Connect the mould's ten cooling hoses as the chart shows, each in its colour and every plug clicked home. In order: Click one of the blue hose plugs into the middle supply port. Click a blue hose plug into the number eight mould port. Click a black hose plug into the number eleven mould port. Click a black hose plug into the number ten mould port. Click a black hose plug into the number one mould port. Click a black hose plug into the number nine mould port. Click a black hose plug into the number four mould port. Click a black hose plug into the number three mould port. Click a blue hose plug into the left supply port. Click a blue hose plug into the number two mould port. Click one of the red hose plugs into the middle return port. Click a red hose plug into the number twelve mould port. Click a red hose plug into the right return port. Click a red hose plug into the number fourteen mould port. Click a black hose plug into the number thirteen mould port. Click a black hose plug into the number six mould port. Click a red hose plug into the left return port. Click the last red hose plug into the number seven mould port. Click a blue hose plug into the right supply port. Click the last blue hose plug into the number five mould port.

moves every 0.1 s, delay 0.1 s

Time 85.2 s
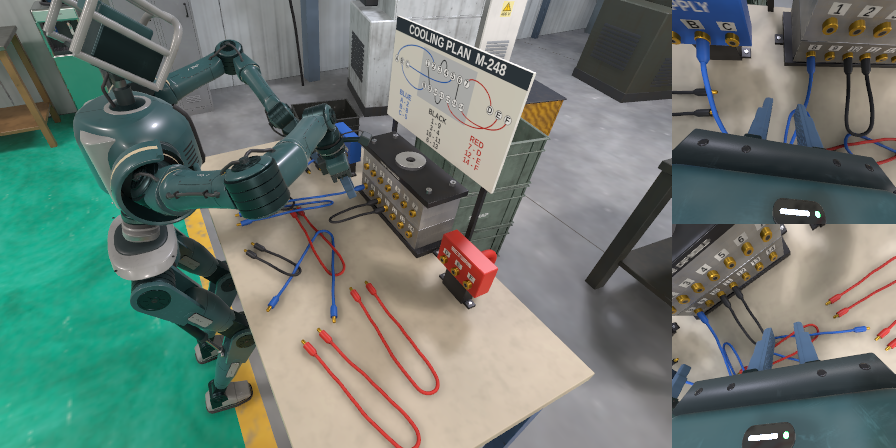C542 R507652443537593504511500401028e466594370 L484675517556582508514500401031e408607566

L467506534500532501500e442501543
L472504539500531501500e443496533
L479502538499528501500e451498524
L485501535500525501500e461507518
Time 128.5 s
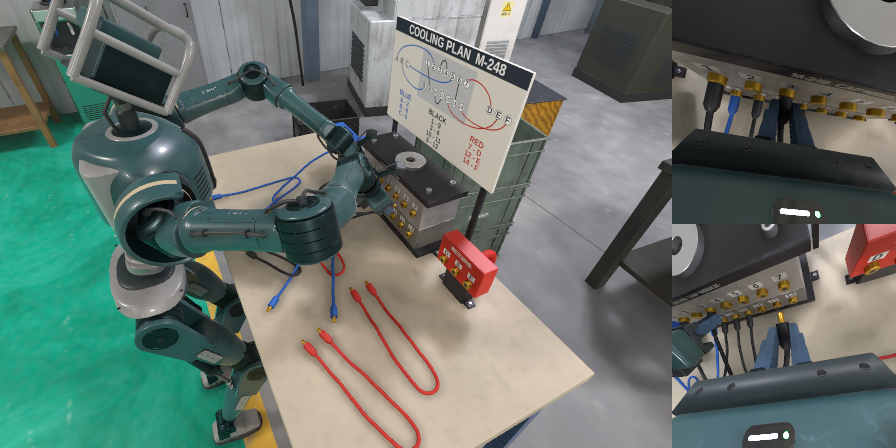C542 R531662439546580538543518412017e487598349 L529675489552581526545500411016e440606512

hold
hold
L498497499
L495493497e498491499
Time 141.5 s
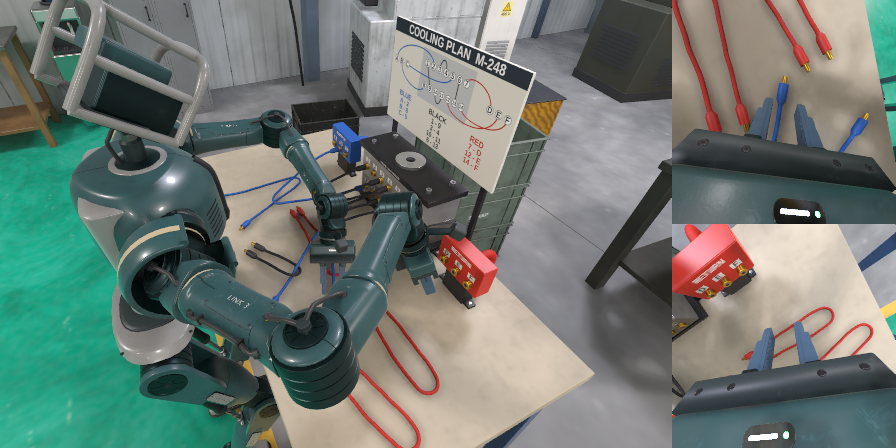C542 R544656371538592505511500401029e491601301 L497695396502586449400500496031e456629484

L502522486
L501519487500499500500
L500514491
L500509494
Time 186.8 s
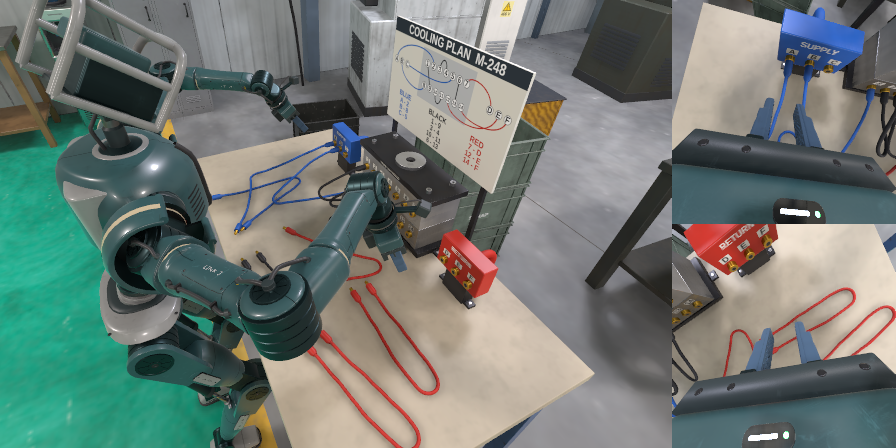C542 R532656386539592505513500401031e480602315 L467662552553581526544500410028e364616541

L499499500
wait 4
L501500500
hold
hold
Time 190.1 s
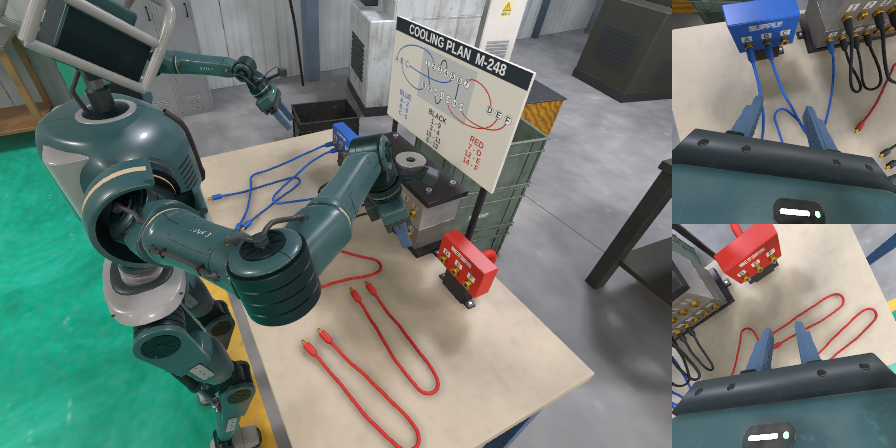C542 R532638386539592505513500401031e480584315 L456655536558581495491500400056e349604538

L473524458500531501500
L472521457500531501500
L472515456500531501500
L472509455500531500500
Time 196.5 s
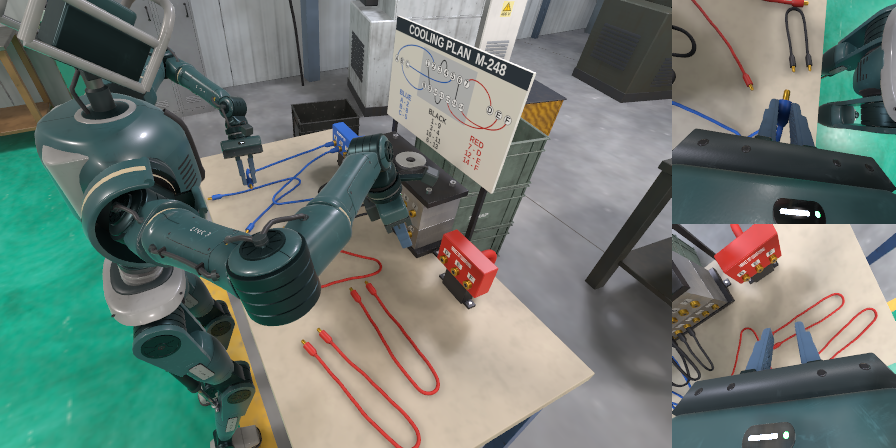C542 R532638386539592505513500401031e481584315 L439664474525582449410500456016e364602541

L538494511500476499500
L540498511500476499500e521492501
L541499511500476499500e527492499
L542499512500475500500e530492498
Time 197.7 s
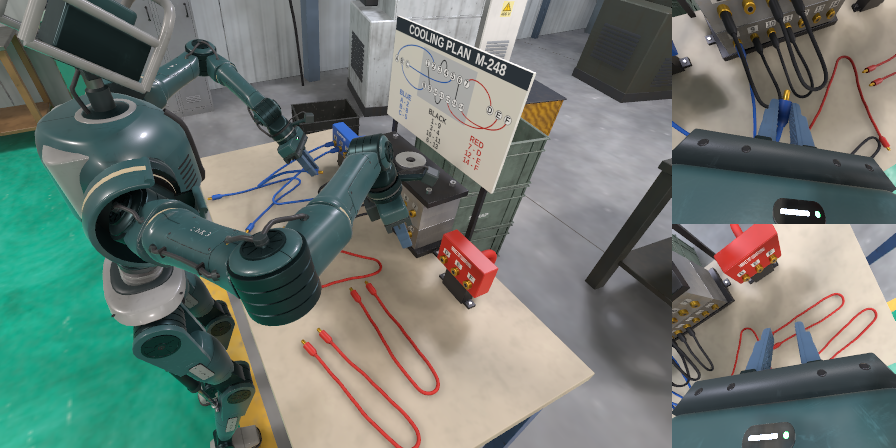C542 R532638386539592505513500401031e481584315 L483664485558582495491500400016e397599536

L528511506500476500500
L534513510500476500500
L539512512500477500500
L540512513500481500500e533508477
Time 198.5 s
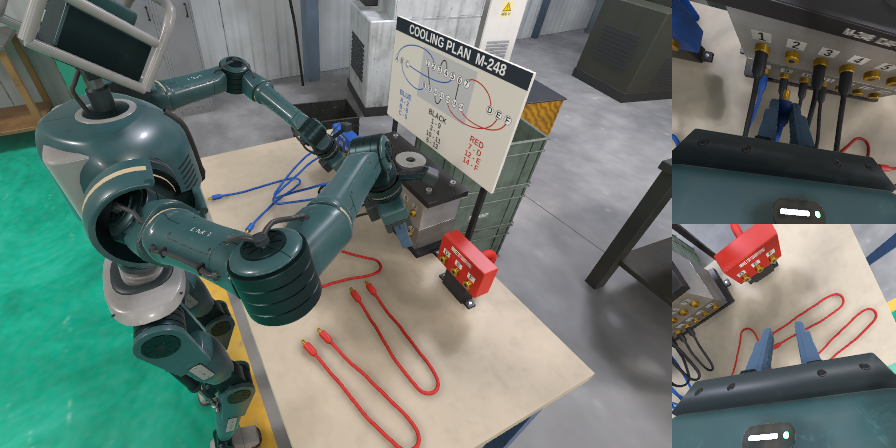C542 R532638386539592505513500401031e481584315 L511673494552582525544500410016e424606521

L509504504
hold
hold
L500500500
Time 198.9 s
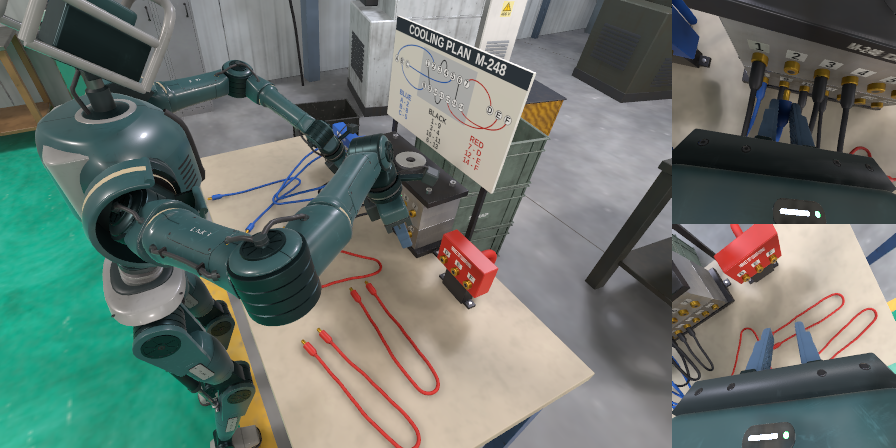C542 R532638386539592505513500401031e481584315 L514675496552582526544500410016e426608518

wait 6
L503500501
L506500503
L509501504
L511501505
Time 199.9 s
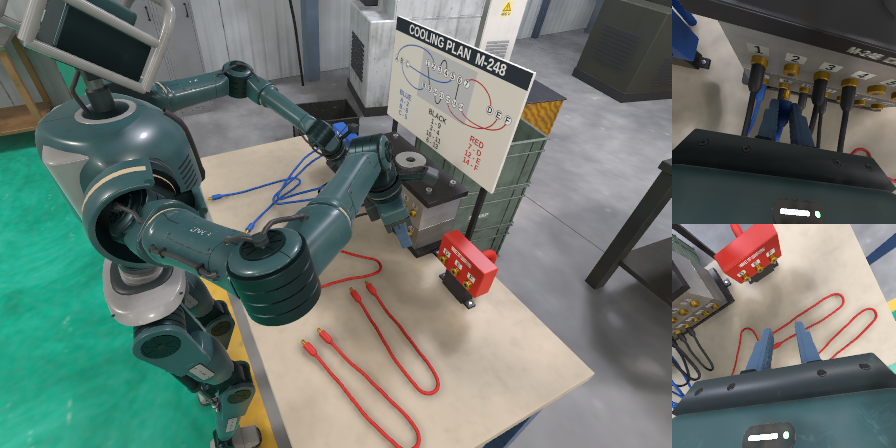C542 R532638386539592505513500401031e480584315 L516675496551582526544500410016e427608518

L511500505
L510500504
L509500504
L508500505
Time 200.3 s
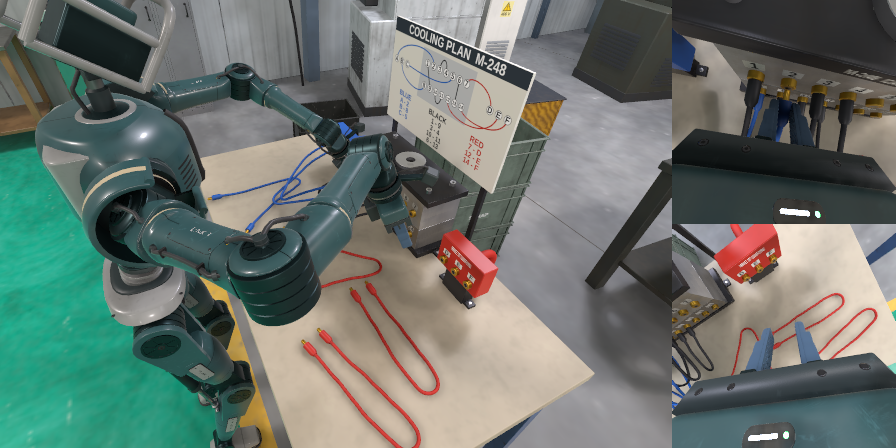C542 R532638386539592505513500401031e481584315 L520675498551582526544500410016e429609516

L509500504
L510500505
L509500504
L510501504
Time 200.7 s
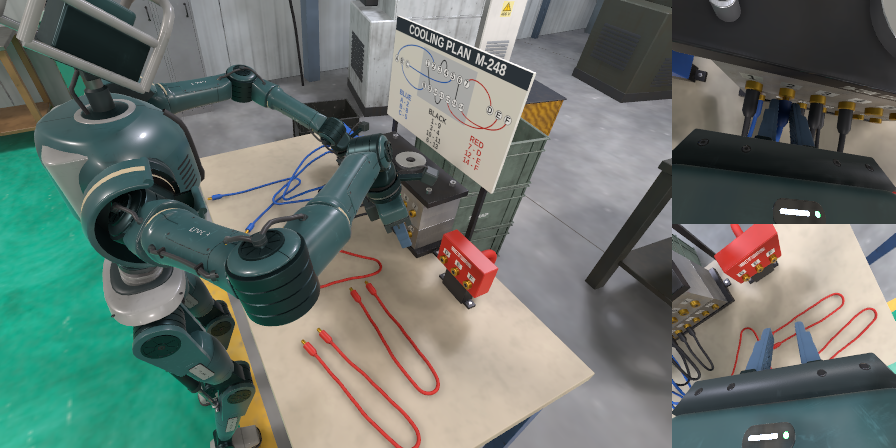C542 R532638386539592505513500401031e480584315 L523675500551582526544500410016e430609514

hold
hold
L502500501
L499500499
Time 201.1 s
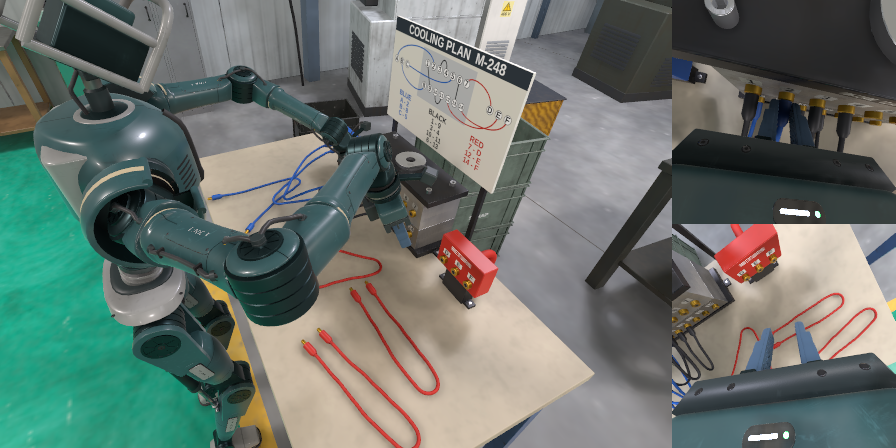C542 R532638386539592505513500401031e480584315 L524675500551582526545501411016e430610514

L498500499
hold
hold
hold
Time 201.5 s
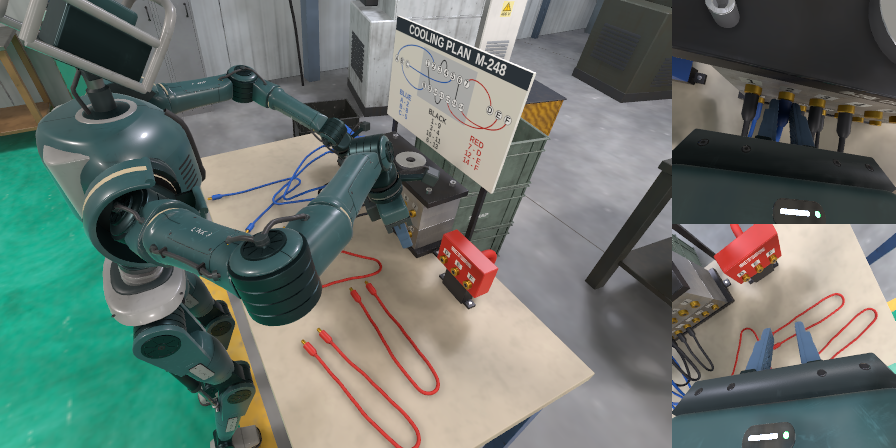C542 R532638386539592505513500401031e481584315 L524675500552582526544500410016e430610514

R499502500500497500500 L499500499500500500515
R499505501500492499500 L498500499500500500512
R499510501501486499500 L497497498
R498516502501481498500 L495493498
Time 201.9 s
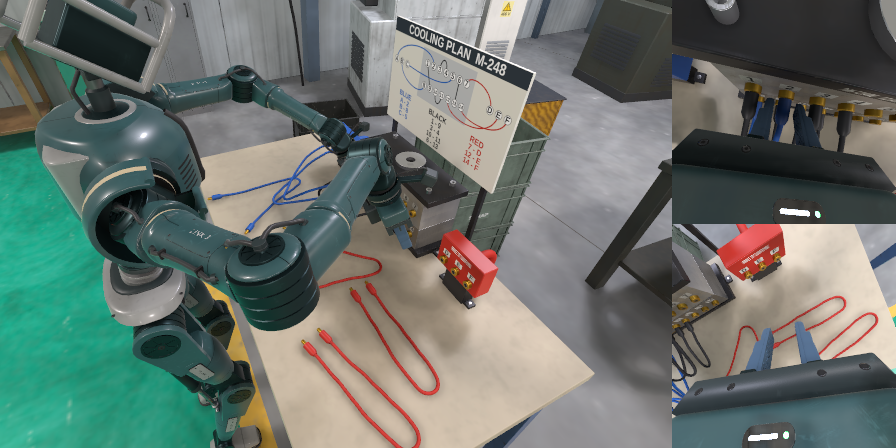C542 R532640386539592508521500402031e480585314 L523675500552582526544500410028e430610514

R497522504501475498500 L490486495
R496526506501471498500e496510493 L484481493e492484509
R496530506502470498500e495522489 L476476494500499501500
R496531507503470497500e495524489 L470475498499498502500
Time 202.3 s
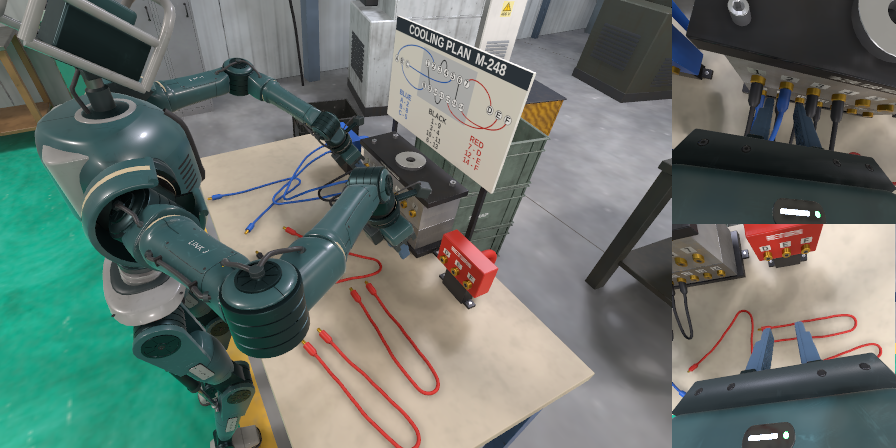C542 R531649388535590524556500417031e478590310 L518668497552581526544500410028e427606517

R496533507503470498500e498517495 L464476507499496503500
R496528509503470498500e501507500 L460477516498494503500
R495524509503469498500 L457480526498493504500
R495517509503469498500 L456481533498492504500
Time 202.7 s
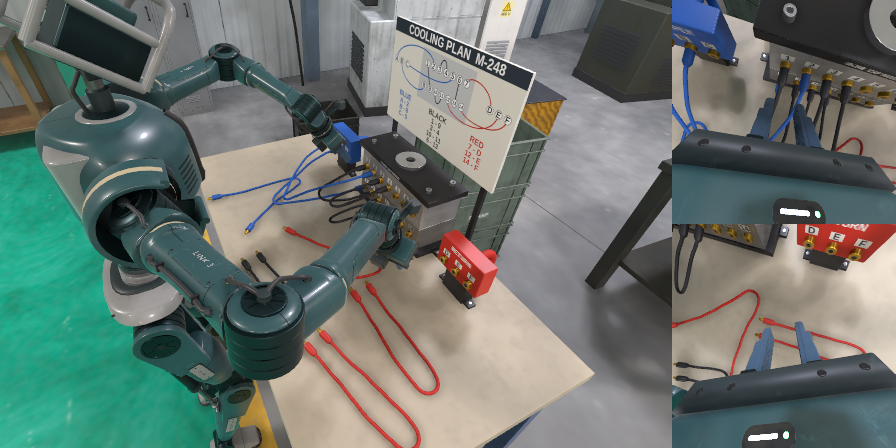C542 R529662391524588541586501449031e477597307 L502658501547584527550500414028e418598525

R495511509503469499500 L455482536498492504500
R496508510503470500500 L455482536497493504500e455490519
R496514510503470500500 L456482536497493504500
R496522509504470500500 L456482536498493504500
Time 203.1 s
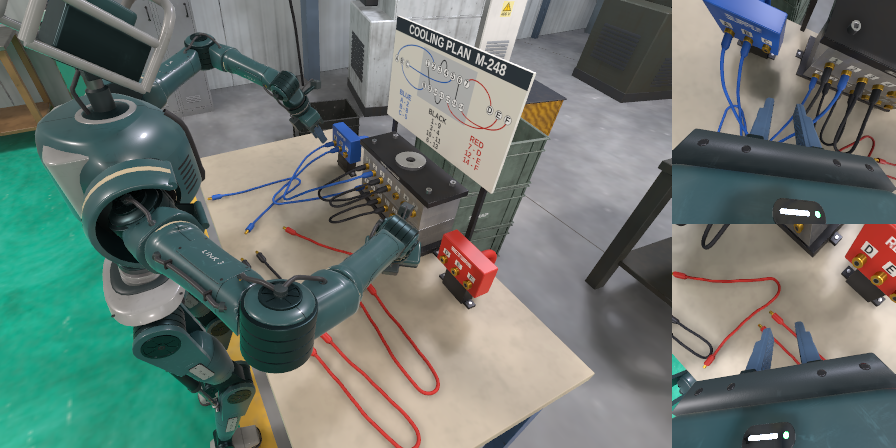C542 R527667395504586551600501491031e480600310 L483650515540587529559499419028e399594535

R497534509504471500500 L455482536498493505500
R498542508503473500500 L456482535497493505500
R498544506503477500500 L460484533497492504500
R499541504502482500500 L464486529497492504500
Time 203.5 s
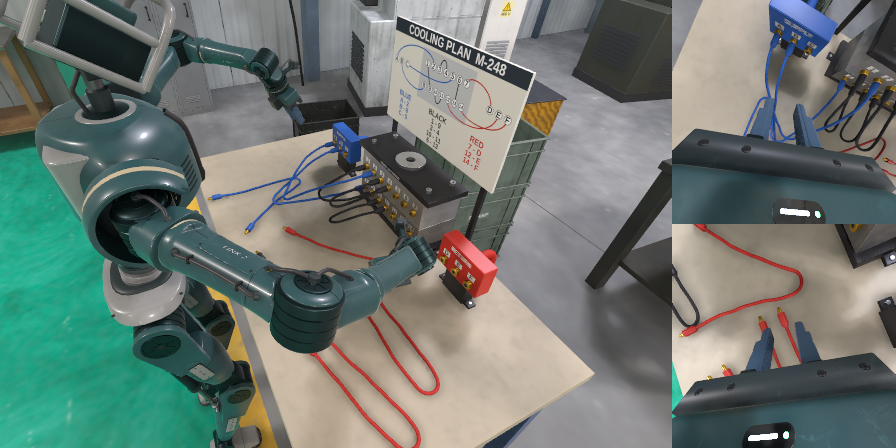C542 R526683399482583552595501532031e488606320 L464642530532590529567500426028e379594540

R500530502501488500500e510514521 L474489520498494503500
R500519502501493500500 L484493513499496502500
R500509501500497499500 L492497507
hold
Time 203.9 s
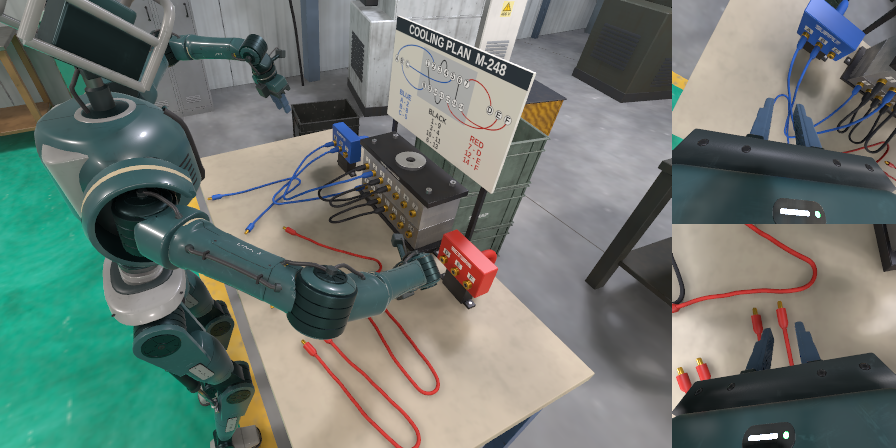C542 R526694400473582550588500547031e492613329 L454638538527592528572500431028e368594541

R500500499500500500500
hold
hold
hold
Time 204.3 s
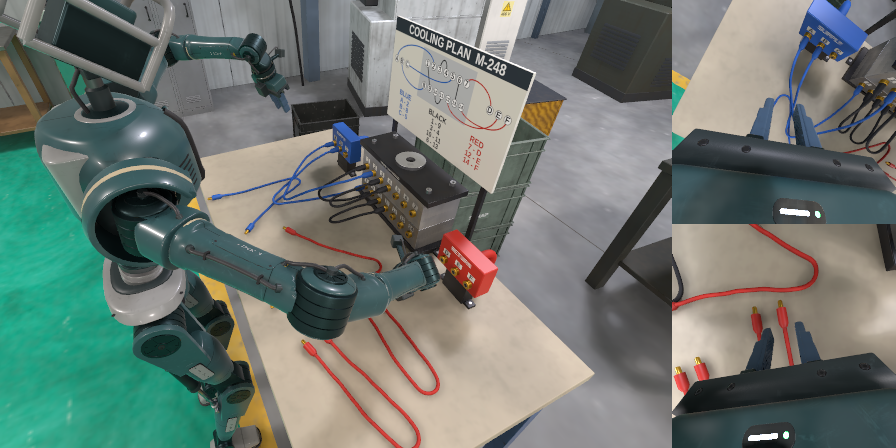C542 R526694400473582550588500547031e492613329 L454638538527592528573500431028e368594541

R498503502
R496508505
R493514508500501500500
R492518511
R491520512500501500500
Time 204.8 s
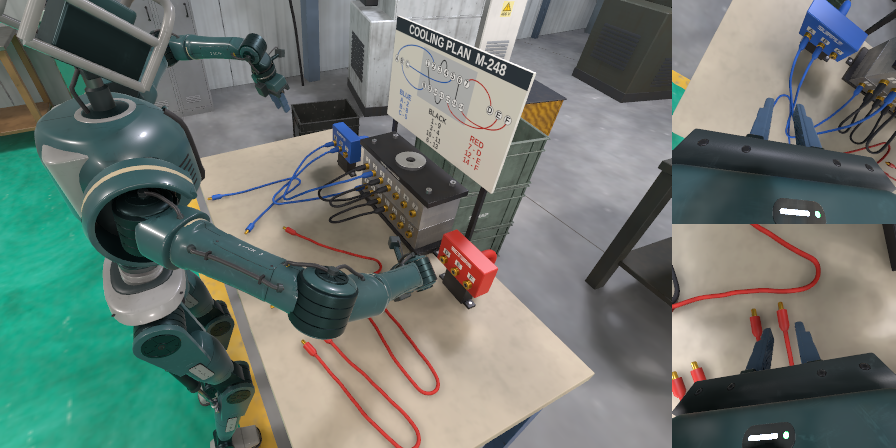C542 R524699402474582550589500546031e493616330 L454638538527592528573500431028e368594541

R493518511
R495514508
R498509505
R498504502
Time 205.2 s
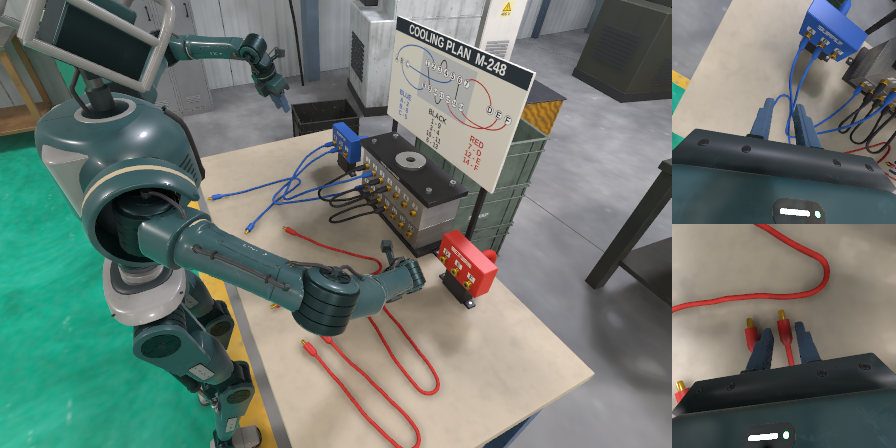C542 R521706406474582550589500546031e493619334 L454638538527592528572500431028e368594541

hold
hold
R501500500500500500469
hold
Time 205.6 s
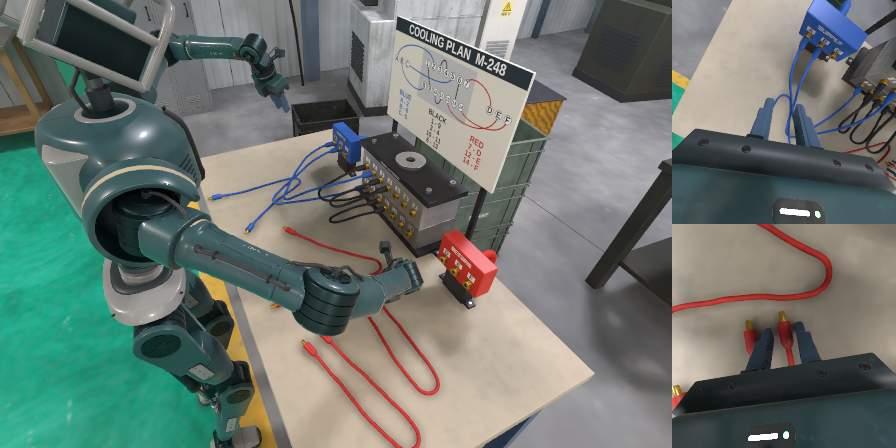C542 R521706407474582550589500546031e493619334 L454638538527592528572500431028e368594541

hold
hold
hold
hold
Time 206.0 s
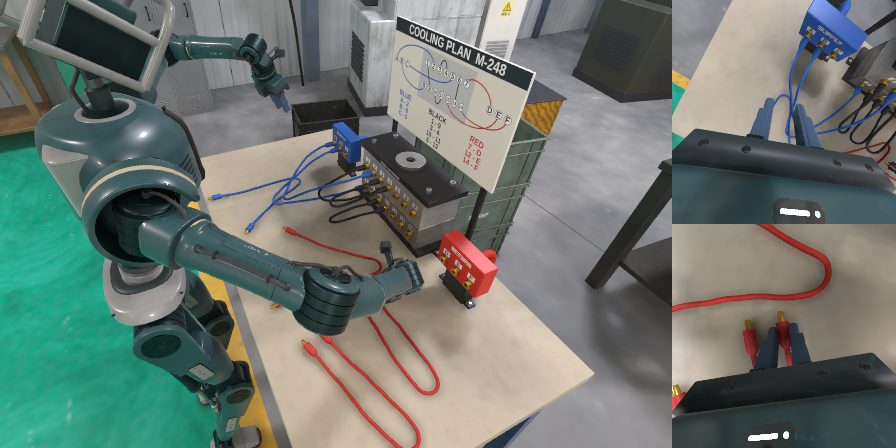C542 R521706407474582550589500546016e493619334 L454638538527592528572500431028e368594541

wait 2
R500495500
R500489500
R500478500500501500500
R500467500
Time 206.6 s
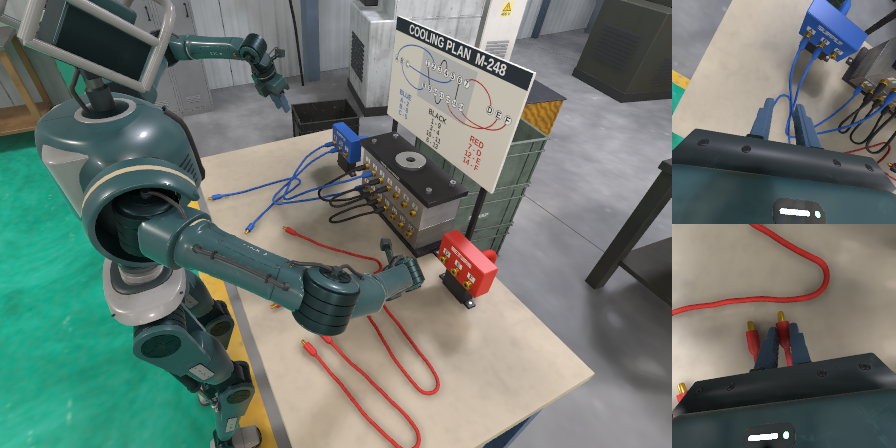C542 R521701407474582550589500545016e493617332 L454638538527592528573500431028e368594541

R500454500501502500500e496475484
R499446501501503500500e495471483
R499441500501503501500 Le501497499
R499437501501503501500
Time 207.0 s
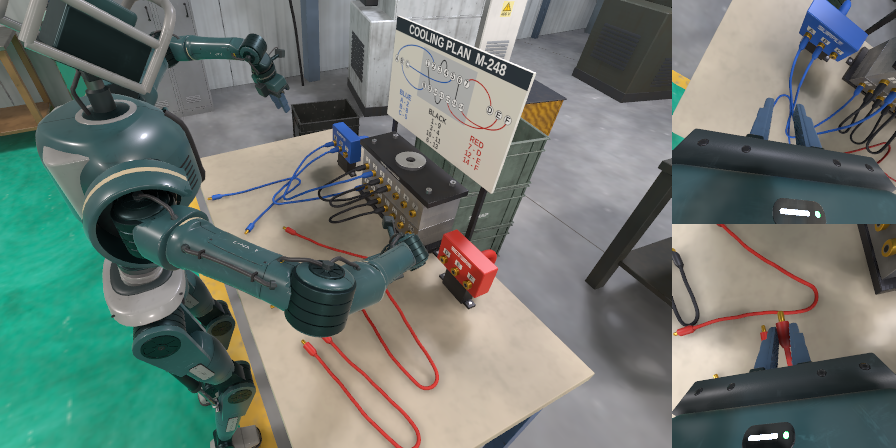C542 R521679407476582553591499542016e491605325 L454638538527592528572500431028e368595540

R500436501501504501500
R499437501501504501500
R499437501501504501500
R499437501501504501500
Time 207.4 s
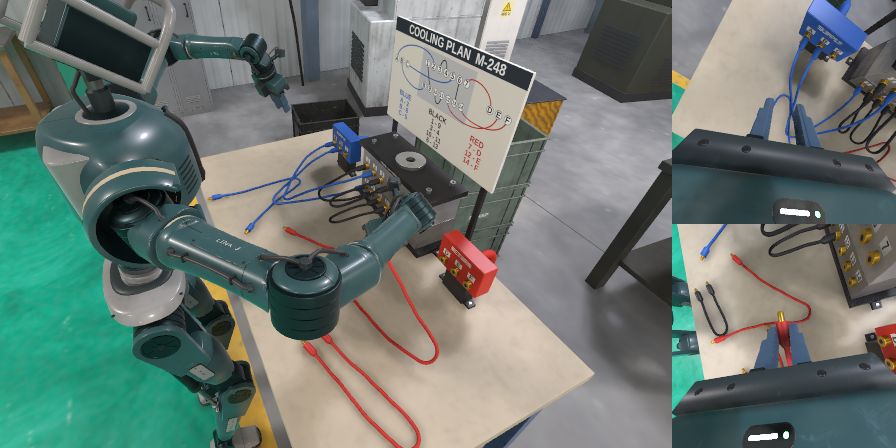C542 R520655407479581555593499537016e487599320 L454638538527592528572500431028e368594540

R499436502503504501500e493482494
R499437502505505502500e493482495
R499436502506505502500
R499437502507505502500
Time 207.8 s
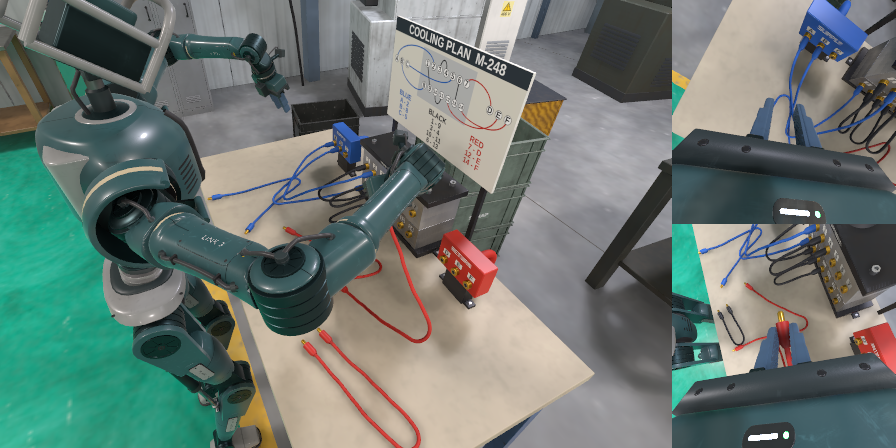C542 R520628408481577561595500530016e484591317 L454638538527592528572500431028e368594540

R499436503507506502500
R499439503507507502500
R497445505507509502500e494486498
R496457506506512502500e493488496
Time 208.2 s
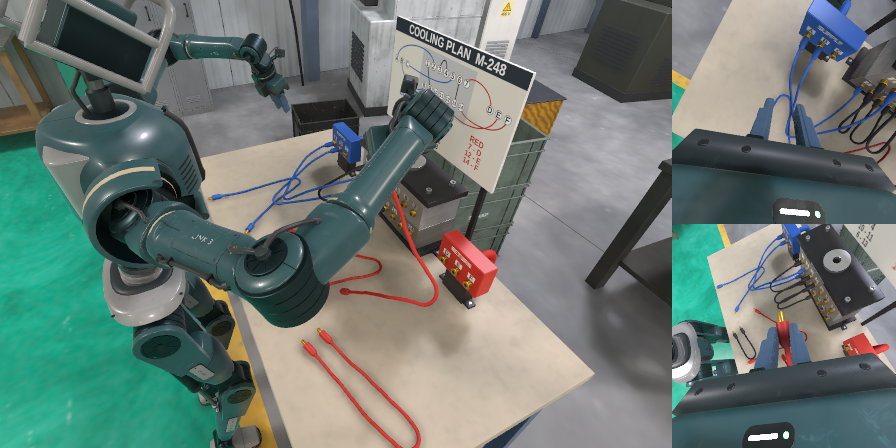C542 R519599409487569571598500519016e482585316 L454638538527592528572500431028e368594540

R495469508505516501500e491491493
R495482509503519500500
R494492510501521499500
R494496511500523499500
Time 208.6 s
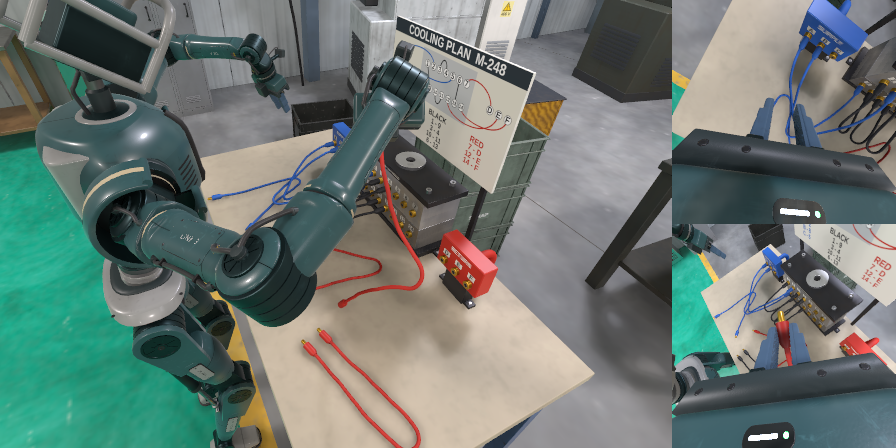C542 R517590412503565576600500496016e479582313 L454638538527592528572500431028e368594540

R494494511501523500500
R493489511502523500500
R494478510503522499500
R494466510504521498500
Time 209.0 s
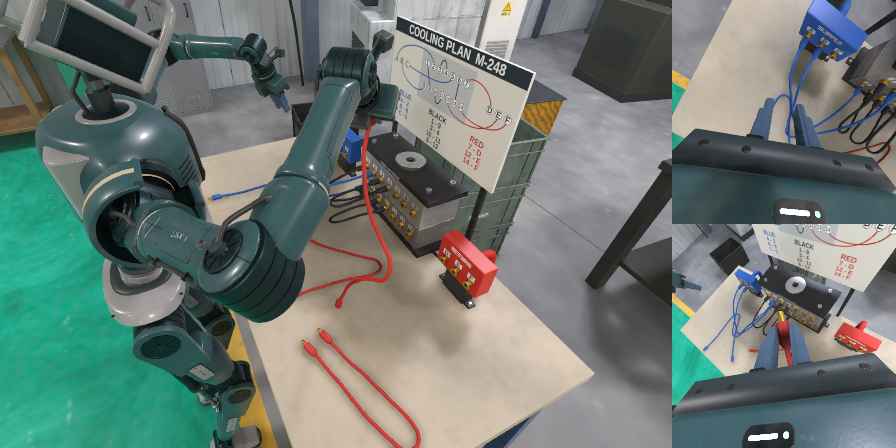C542 R514584418532563571592499460016e475576313 L454638538527592528572500431028e368594540

R495456509504521498500e491467513
R497455506503520498500e489465516
R501470502502517499500
R505492497500514500500
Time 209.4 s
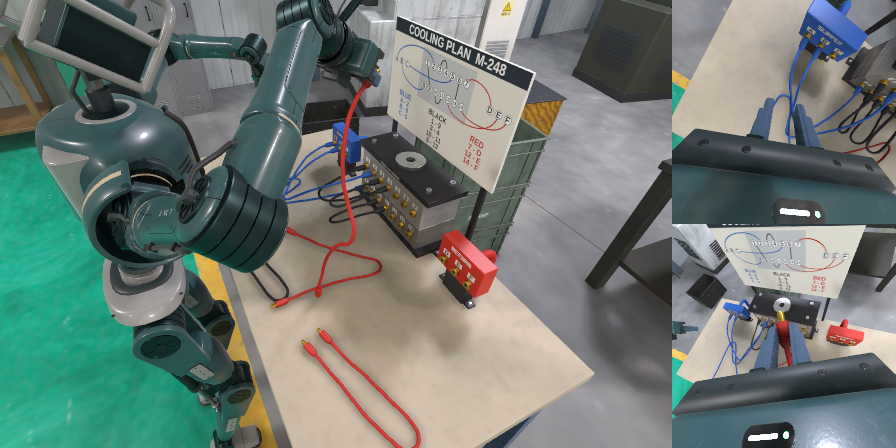C542 R513568420552558562577500436016e471564319 L454638538527592528573500431028e368594540

R511519492498511502500
R514541488498508503500
R516554485497506504500
R517558483497505504500e505521488
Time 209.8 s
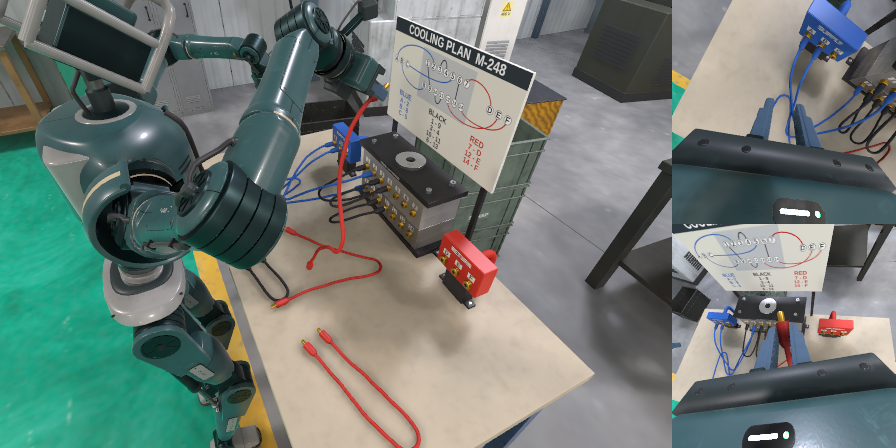C542 R519582416558562553567500426016e473568316 L454638538527592528572500431028e368594540

R516558484497505504500e504520489
R516558485497505504500e505520491
R516558485497505505500e506520493
R516558484497504505500e508525494
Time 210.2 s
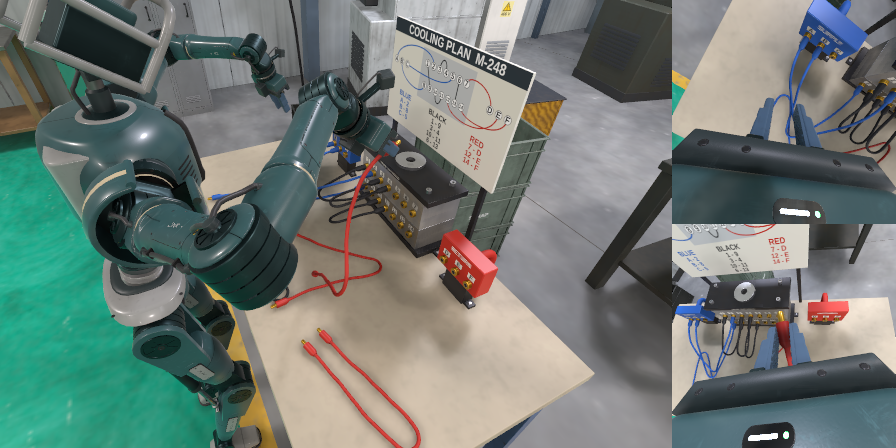C542 R525604410558567547563501422016e474574313 L454638538527592528572500431028e368594540

R516559484497504504500e508527495
R516558485497505504500e508525497
R516558485497505504500e508526498
R516557485497505504500
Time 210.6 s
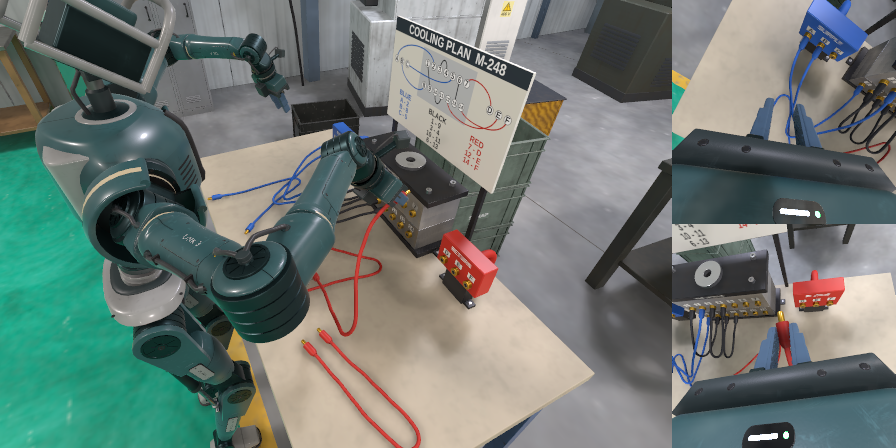C542 R531629404556572540557502418016e477585311 L454638538527592528572500431028e368594540

R516558484497505504500
R515558485497505504500
R515557485497505503500e508520505
R515558485497504503500e509523507
